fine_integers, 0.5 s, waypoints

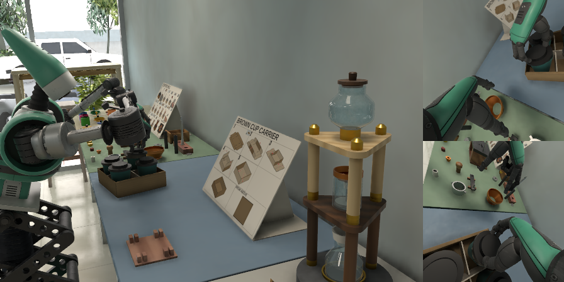R 451 60 127, -9 -11 -99, 61 78 -14, 50, tips 15 12 125, 24 78 125, 6 78 126, -10 42 56, -22 42 51. L 484 257 163, -1 0 -100, -81 58 1, 96, tips 15 9 124, 24 -102 126, 7 -103 125, -10 -40 66, -22 -39 59. Base. Camera 189 -1542 557, 33 91 -25, 94 -35 -4
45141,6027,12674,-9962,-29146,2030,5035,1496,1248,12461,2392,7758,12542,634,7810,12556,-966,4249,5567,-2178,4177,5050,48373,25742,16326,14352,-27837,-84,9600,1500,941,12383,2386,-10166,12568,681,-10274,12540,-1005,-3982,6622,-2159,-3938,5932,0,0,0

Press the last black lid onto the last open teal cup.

44582,5253,11818,-10060,-29424,952,3542,1605,2441,12354,2363,7141,12460,628,7176,12440,-977,4271,5560,-2141,4179,5039,48366,25735,16336,14352,-27838,-85,9583,1503,961,12422,2400,-10282,12558,679,-10293,12538,-1006,-3985,6637,-2093,-3970,5840,8,5,2
